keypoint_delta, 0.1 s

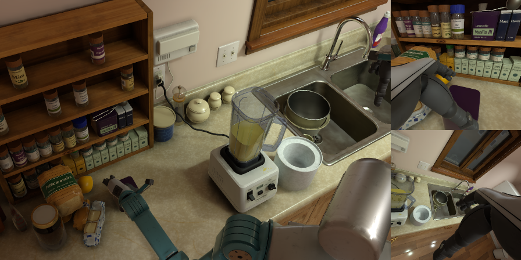R 472 622 745, 0 100 0, 22 0 98, 96, tips 15 -12 123, 21 106 124, 4 106 125. L -165 1269 878, 17 76 63, 92 10 -37, 96, tips 15 12 123, 21 -106 124, 4 -106 126. Camera 1391, 5 74 68, 100 -7 0

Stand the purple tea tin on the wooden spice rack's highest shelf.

R500500500 L511507489488486534478486501t500500500i500501500m500500500
